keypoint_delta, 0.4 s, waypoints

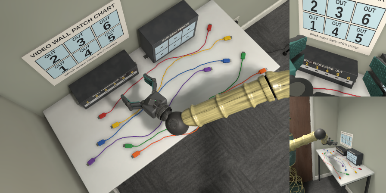R -117 933 355, -71 16 68, 70 8 71, 112. Base. Camera 1185, -7 94 32, 100 8 0

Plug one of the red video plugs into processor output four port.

R415514526502530374398513438 B500500500
